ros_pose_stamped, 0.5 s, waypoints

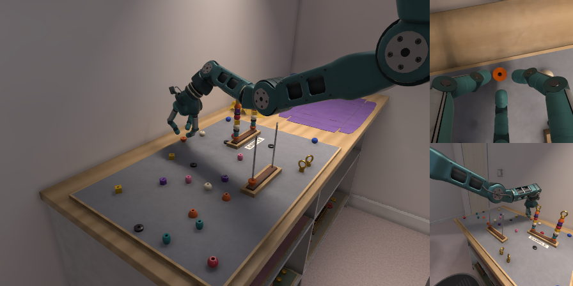R 724 -146 60, 25 -12 -96, -64 -77 -7, 30, tips 0 -25 153, 22 13 153, -16 9 153. Base. Camera 45 607 510, 53 -73 -44, -80 -59 2
pose: {position: {x: 0.7236, y: -0.1456, z: 0.0600}, orientation: {x: 0.930, y: -0.340, z: 0.139, w: 0.011}}
gripper: {position: 0.0300}
thumb: {thumb_x: 0.0000, thumb_y: -0.0254, thumb_z: 0.1526}
index: {index_x: 0.0221, index_y: 0.0128, index_z: 0.1526}
middle: {middle_x: -0.0164, middle_y: 0.0095, middle_z: 0.1527}
base: {forward: 0.0000, left: 0.0000, turn_left: 0.000}

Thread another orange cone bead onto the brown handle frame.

pose: {position: {x: 0.7253, y: -0.1462, z: 0.0282}, orientation: {x: 0.932, y: -0.336, z: 0.135, w: 0.012}}
gripper: {position: 0.0294}
thumb: {thumb_x: 0.0000, thumb_y: -0.0258, thumb_z: 0.1525}
index: {index_x: 0.0218, index_y: 0.0124, index_z: 0.1523}
middle: {middle_x: -0.0163, middle_y: 0.0092, middle_z: 0.1525}
base: {forward: 0.0001, left: 0.0000, turn_left: 0.000}
